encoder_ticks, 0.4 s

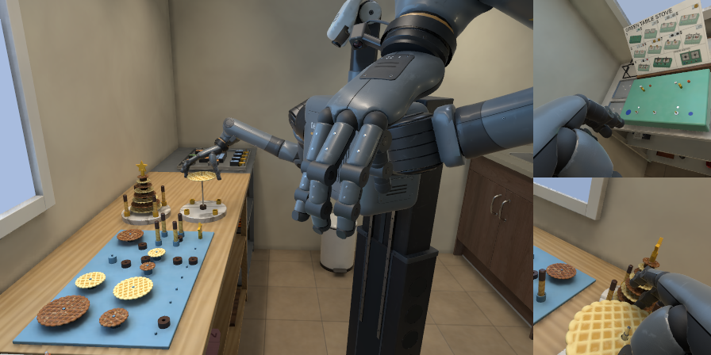R joints -31 40 58 98 87 -76 -21, 282 -657 164, 22 31 -92, 95 -27 14, 96, tips 20 -16 120, 32 130 107, 6 115 124, -21 131 104. L joints 80 139 -62 114 -71 72 -160, 393 441 476, 0 0 -100, -94 -34 0, 96, tips 17 13 122, 29 -106 123, 6 -107 125, -18 -107 121. Torso joints 739. Base. Camera 599 706 596, -38 -87 -30, -92 40 1
1692,2500,2706,3166,3043,1186,1813,96,20,-16,120,32,130,107,6,115,124,-21,131,104,2960,3632,1346,3342,1236,2865,227,96,17,13,122,29,-106,123,6,-107,125,-18,-107,121,739,0,0,2048

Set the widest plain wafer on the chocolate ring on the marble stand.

1701,2485,2686,3148,3032,1203,1787,96,19,-8,124,32,129,106,6,104,127,-20,131,104,2960,3633,1346,3342,1236,2865,227,96,17,13,122,29,-106,123,6,-107,125,-18,-107,121,739,0,0,2048
